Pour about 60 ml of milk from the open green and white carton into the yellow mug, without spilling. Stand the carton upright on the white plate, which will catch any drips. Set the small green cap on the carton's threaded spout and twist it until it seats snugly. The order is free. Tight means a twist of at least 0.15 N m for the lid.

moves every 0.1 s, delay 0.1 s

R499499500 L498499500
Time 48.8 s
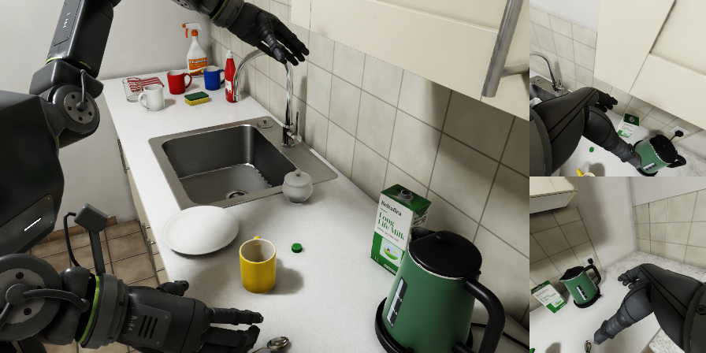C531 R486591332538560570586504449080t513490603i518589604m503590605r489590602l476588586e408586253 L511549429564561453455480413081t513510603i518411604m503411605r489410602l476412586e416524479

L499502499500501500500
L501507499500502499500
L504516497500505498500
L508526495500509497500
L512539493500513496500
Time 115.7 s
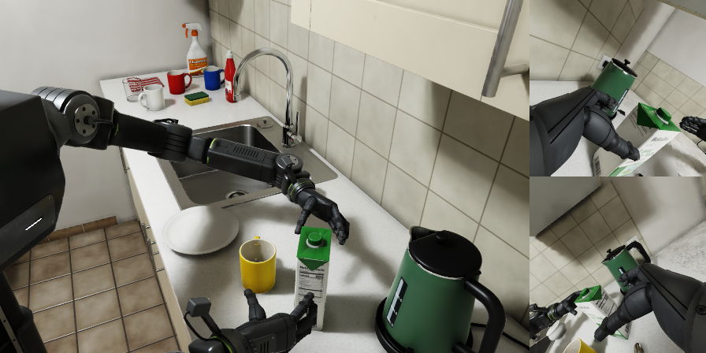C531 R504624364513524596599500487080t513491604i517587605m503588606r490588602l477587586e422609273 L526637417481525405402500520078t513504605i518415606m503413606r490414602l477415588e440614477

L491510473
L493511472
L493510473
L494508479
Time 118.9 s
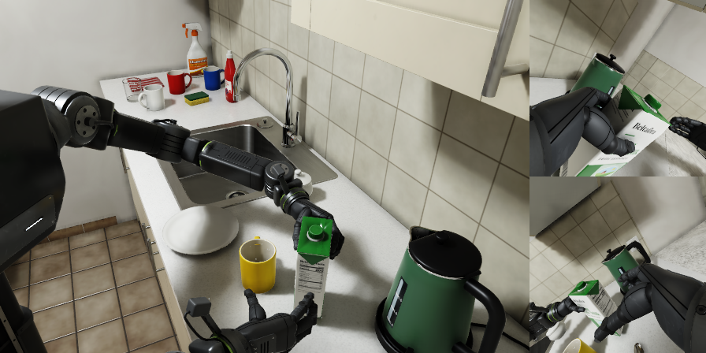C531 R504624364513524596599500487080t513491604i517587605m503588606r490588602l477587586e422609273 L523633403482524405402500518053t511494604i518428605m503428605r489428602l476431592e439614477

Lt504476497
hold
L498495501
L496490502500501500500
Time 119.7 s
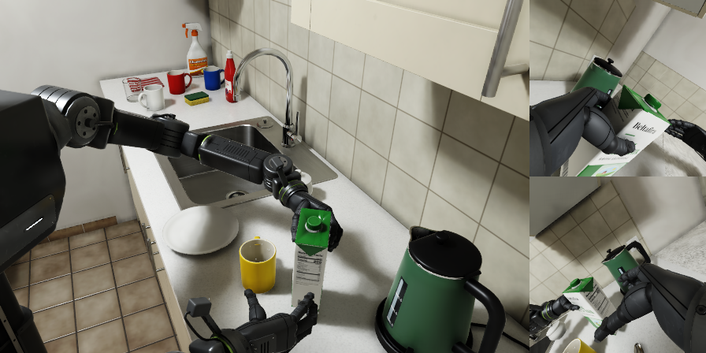C531 R504624364513524596599500487080t513491604i517587605m503588606r490588602l477587586e422609273 L521626406481525405402501520053t512494605i518428605m503428605r489428602l476431592e438607482

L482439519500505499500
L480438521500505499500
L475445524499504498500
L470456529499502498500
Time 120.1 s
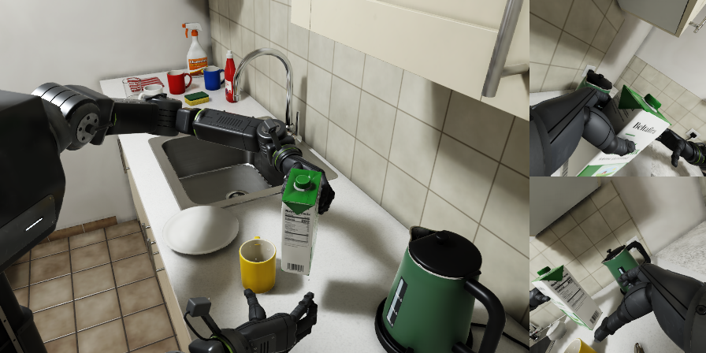C531 R504624364512524596599500487080t513491604i517587605m503588606r490588602l477587586e422609273 L517609411477525406403501524053t512494605i518428605m503428605r489428602l477431592e435600487

L462472535499499498500
L456486542499496497500
L451497546499493497500e436527496
L448503549499492497500e432525491
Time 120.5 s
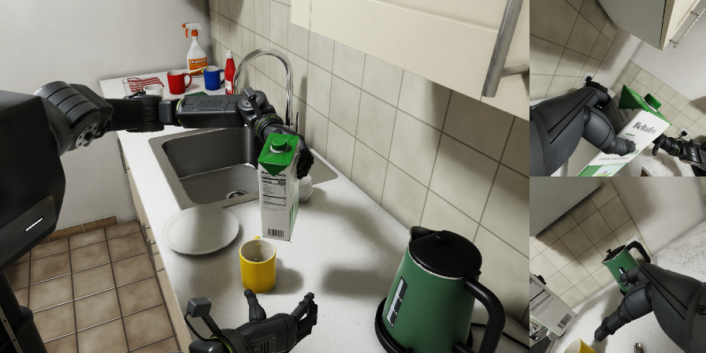C531 R504624364512524596599500487080t513491604i517587605m503588606r490588602l477587586e422609273 L506598422478525406403504524053t512494605i518428605m503428605r489428602l477431592e422602489

L447506549499492497500e432521486
L447507548499492497500e435519481
L448511546499490497500e440523473
L449518544499488499500e443527465
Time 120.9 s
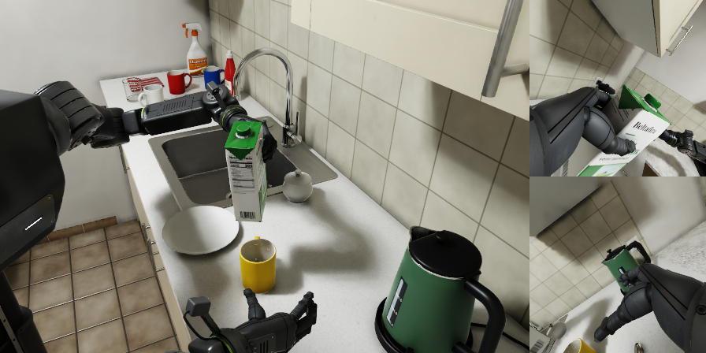C531 R504624364512524596599500487080t513491604i517587605m503588606r490588602l477587586e422608273 L489599438488525404401508514053t512494605i518428605m503428605r489428602l477431592e399610485

L451527540499485500500e444524460
L453537535499482502500
L455544531499480503500
L457548528500479504500
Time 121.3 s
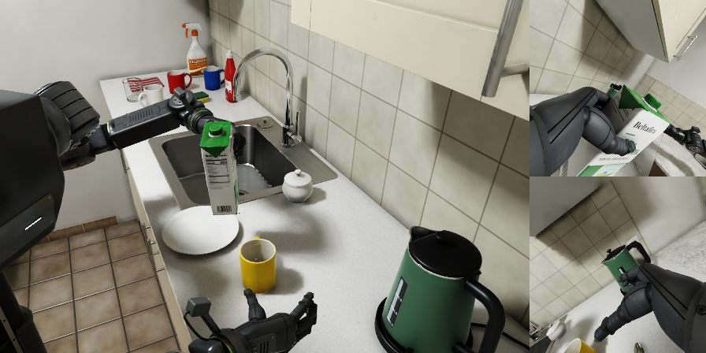C531 R504624364512524596599500487080t513491604i517587605m503588606r490588602l477587586e422608273 L472609454508524403400508494053t512494605i518428605m503428605r489428602l477431592e374618468

L461549525500480504500
L467548521500482504500
L475544515499487503500e480504471
L484538509499492502500e488501484
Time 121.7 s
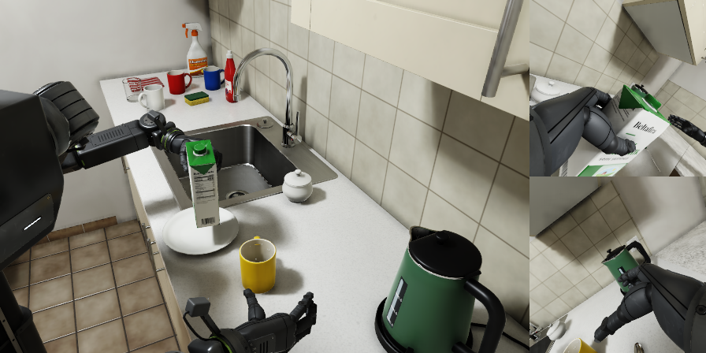C531 R504624364513524596599500487080t513491604i517587605m503588606r490588602l477587586e422608273 L461624461527524407404504474053t512494605i517428605m503428605r489428602l477431592e365621456

L491529506499496501500
L495522504498498500500
L496515505497500499500
L496511506495500498500
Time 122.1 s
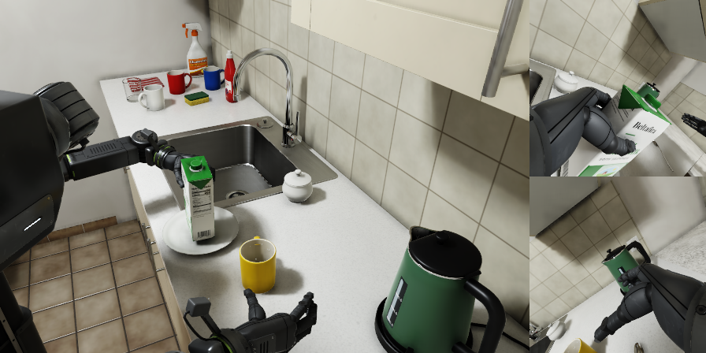C531 R504624364513524596599500487080t513491604i517587605m503588606r490588602l477587586e422608273 L457636465533523408406502466053t512494605i518428605m503428605r489428602l477431592e363623451

L495507508494500498500t504476497m500506500r500503500l499501500
L495506508493500498500
L496504508494500498500
L497503506495500498500e503500504
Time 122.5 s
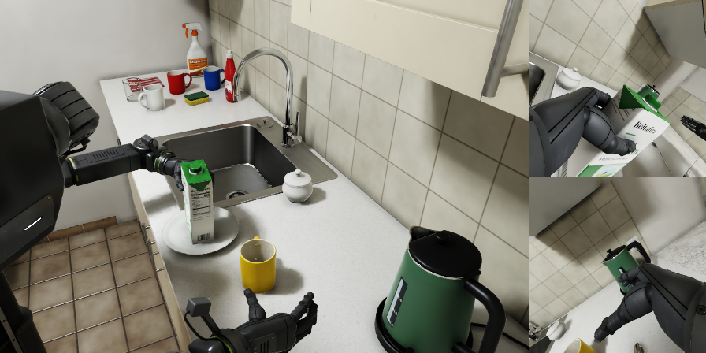C531 R504624364513524596599500487080t513491604i517587605m503588606r490588602l477587586e422608273 L456639467534515407406502466053t513494605i518428605m503428605r489429602l476432592e365625451

L497502503e501497505
L498501501498500500500t501476497l501501500
hold
hold
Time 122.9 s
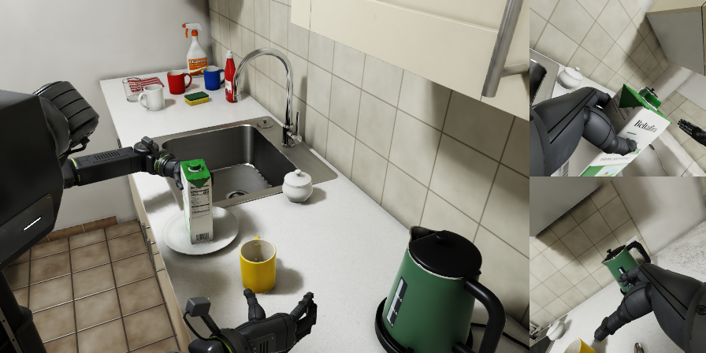C531 R504624364513524596599500487080t513491604i517587605m503588606r490588602l477587586e422608273 L456639469534512407406502466053t514494605i518428605m503428605r489429602l476432592e365624452

hold
Lt499476497
hold
hold
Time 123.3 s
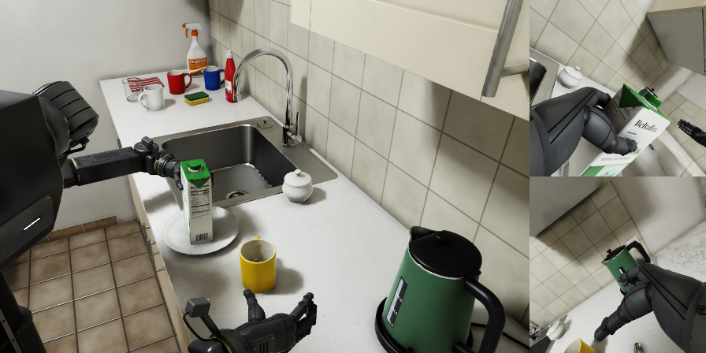C531 R504624364513524596599500487080t513491604i517587605m503588606r490588602l477587586e422608273 L456639468534511407406502466053t515494605i518428605m503428605r489429602l477432592e365624453

hold
hold
Lt498476497
hold
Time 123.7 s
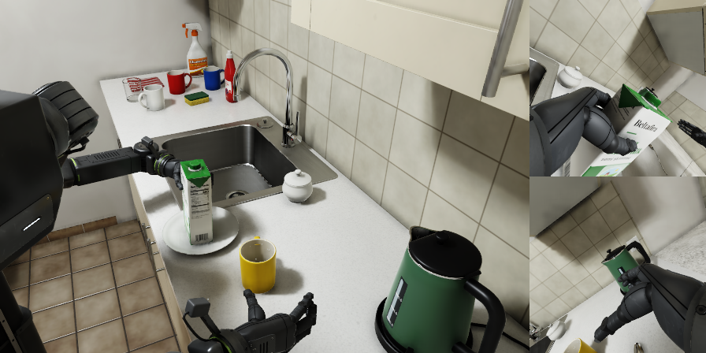C531 R504624364513524596599500487080t513491604i517587605m503588606r490588602l477587586e422608273 L456639468534511407406502466054t515494605i518428605m503428605r489429602l477433592e365624453

hold
Lt497476497m501505500r501503500
Lt497483499i500509500m500504500r501502500
Lt499495500i500503500m500501500r500501500
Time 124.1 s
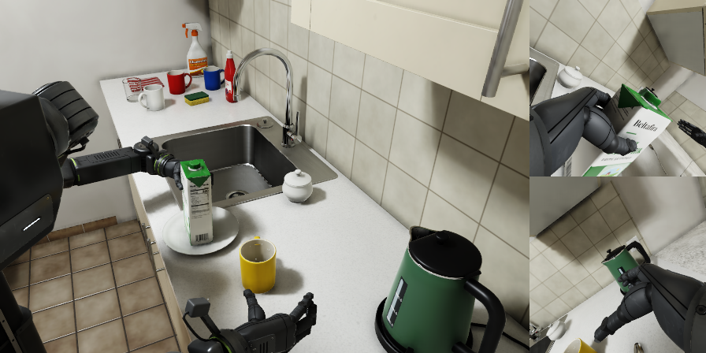C531 R504624364513524596599500487080t513491604i517587605m503588606r490588602l477587586e422608273 L456639468534511407406502466054t514494605i518428605m504428606r490429602l477433592e365624453

Lt500501500i500499500m499500500r499499500l500499500
Lt500501500i500499500m500498500r499498500l500498500
L499500500t500501500i500498500m500498500r500497500l500497500
Lt499501500i500497500m500497500r500497500l500497500
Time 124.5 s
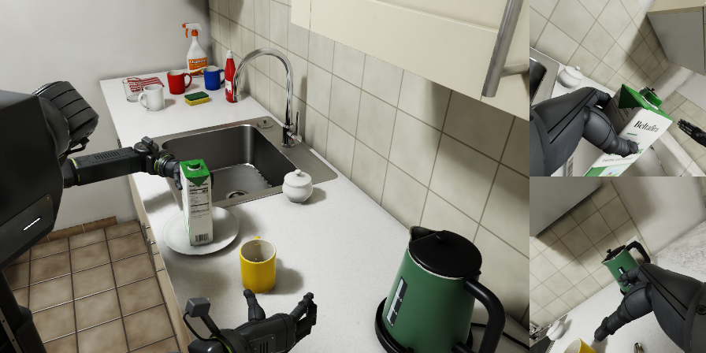C531 R504624364513524596599500487080t513491604i517587605m503588606r490588602l477587586e422608273 L456639468534511407406501466058t515498605i518426605m503427606r489428602l477431592e365624453

Lt499505500i500494500m500493500r500493500l500492499
Lt498510500i500489500m500489500r500489500l500486496
Lt498511499r500490500l500488496
Lm500494499l500493497
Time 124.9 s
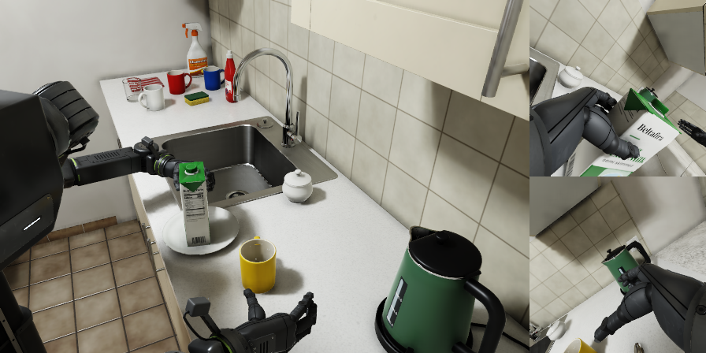C531 R504624364513524596599500487080t513491604i517587605m503588606r490588602l477587586e422608273 L456639469534511407406502466076t513506604i518416606m503418606r489418603l477419589e365624453

L499499500t499500500
L497497504t500497501i499500500
L495495510
L492491518
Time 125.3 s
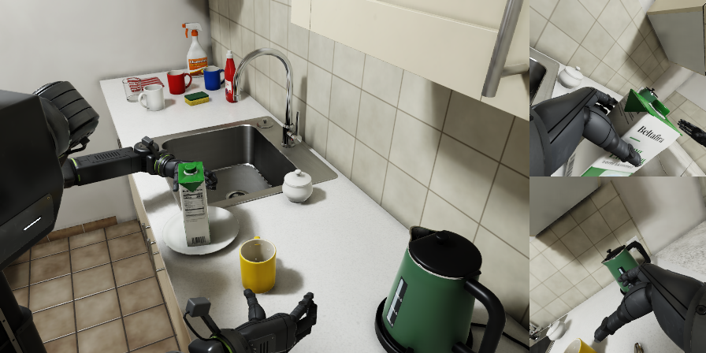C531 R504624364513524596599500487080t513491604i517587605m503588606r490588602l477587586e422608273 L456639469534511407406502466081t512508604i518414605m503414605r489415603l477415588e365624453

L490488526
L490485531
L494482533
L503478532
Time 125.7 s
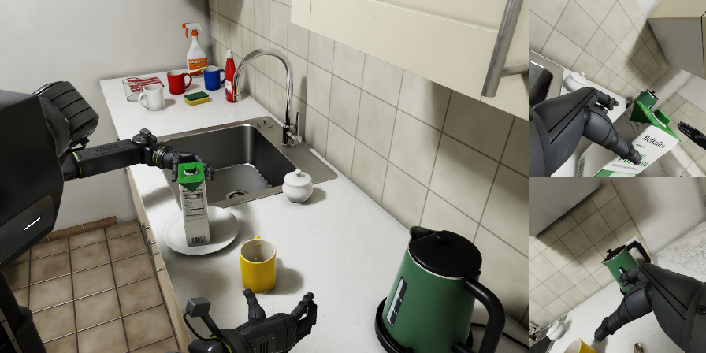C531 R504624364513524596599500487080t513491604i517587605m503588606r490588602l477587586e422608273 L453635478534511407406502466080t512507604i517414605m503414605r489415603l477415588e366621458

L514473532
L523470530
L527470528500500499500e523488531
L524475521
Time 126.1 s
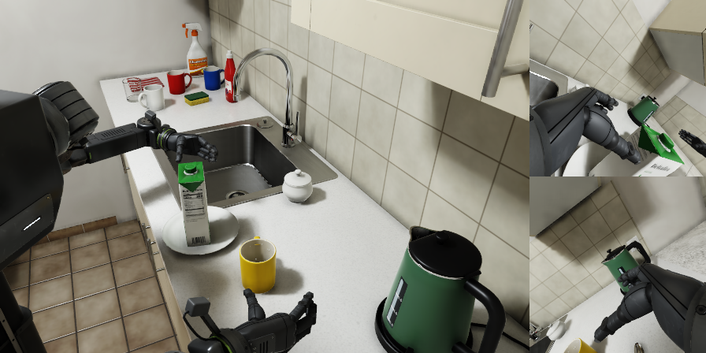C531 R504624364513524596599500487080t513491604i517587605m503588606r490588602l477587586e422608273 L458627489534511407406502466080t512507604i517414605m503414605r489415603l477415588e373617468

L517482515
L509489507
hold
hold
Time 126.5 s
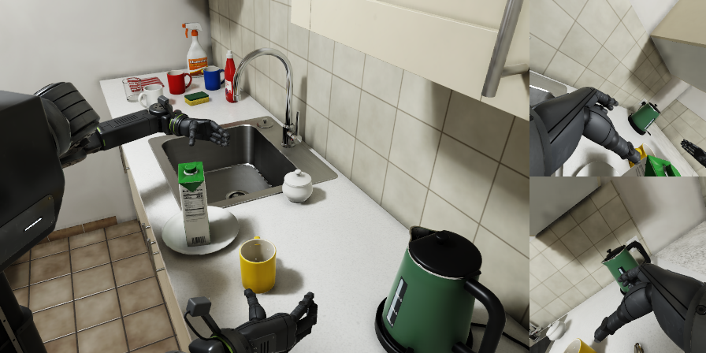C531 R504624364513524596599500487080t513491604i517587605m503588606r490588602l477587586e422608273 L464621494534511406406502466080t512507604i517414605m503414605r489415603l477415588e377615473

hold
hold
hold
hold
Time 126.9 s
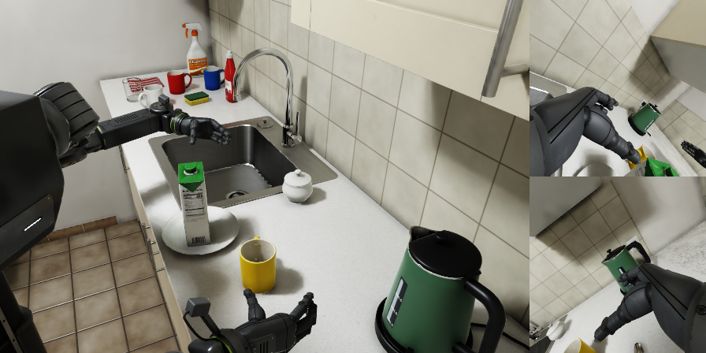C531 R504624364513524596599500487080t513491604i517587605m503588606r490588602l477587586e422608273 L464621494534511407406502466080t512507604i517414605m503414605r489415603l477415588e377615473

hold
hold
hold
hold
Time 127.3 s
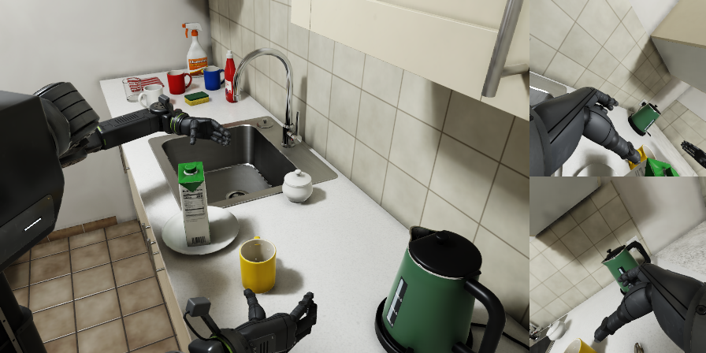C531 R504624364513524596599500487080t513491604i517587605m503588606r490588602l477587586e422608273 L464621494534511407406502466080t512507604i517414605m503414605r489415603l477415588e377615473

hold
hold
hold
hold
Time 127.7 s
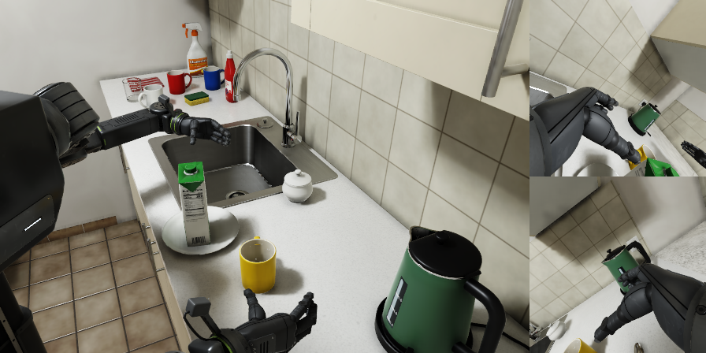C531 R504624364513524596599500487080t513491604i517587605m503588606r490588602l477587586e422608273 L464621494534511407406502466080t512507604i517414605m503414605r489415603l477415588e377615473

hold
hold
hold
hold
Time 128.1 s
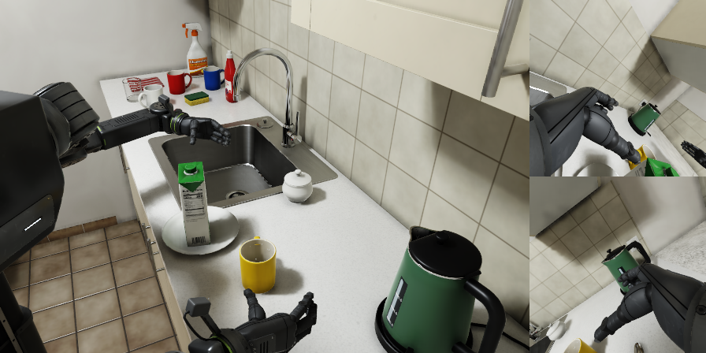C531 R504624364513524596599500487080t513491604i517587605m503588606r490588602l477587586e422608273 L464621494534511407406502466080t512507604i517414605m503414605r489415603l477415588e377615473

done
